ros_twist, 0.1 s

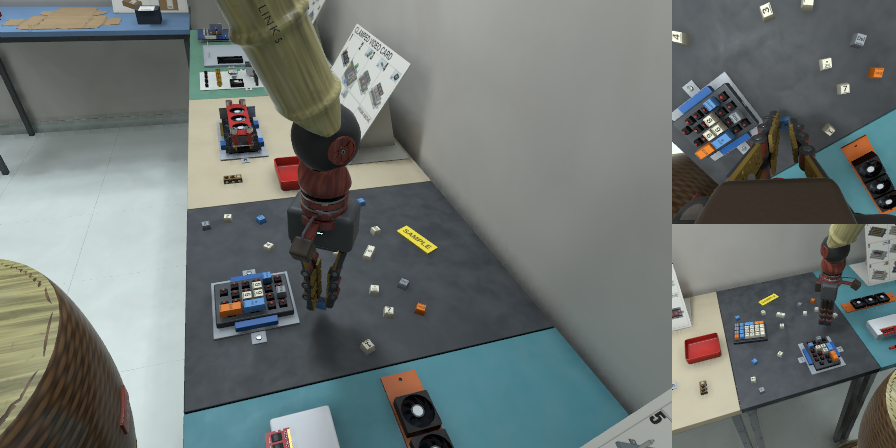R 508 54 64, 1 -1 -100, 80 -60 1, 14. Camera 349 -346 552, 31 72 -62, 93 -37 5

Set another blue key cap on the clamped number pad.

twist: {linear: {x: -0.171, y: 0.133, z: 0.029}, angular: {x: 0.03, y: 0.05, z: 1.19}}
gripper: {position: 0.010}
